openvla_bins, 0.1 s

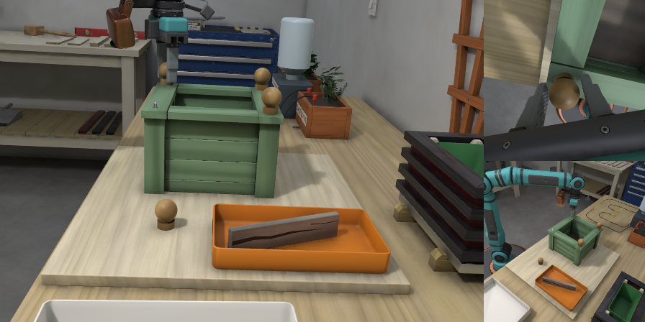R -160 -185 1102, -6 94 33, 48 32 -82, 44. Camera 396, 6 -94 -33

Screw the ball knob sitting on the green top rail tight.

128 128 128 127 147 135 101
